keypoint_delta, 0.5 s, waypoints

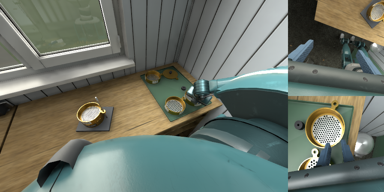R 314 513 390, 33 87 36, 72 1 -69, 26. L -466 120 26, 0 100 0, 86 0 51, 110. Base. Head -31 51. Camera 1396, 0 77 64, 100 0 0

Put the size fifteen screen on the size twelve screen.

R565506522502499501501499501 L500500500 B500500500
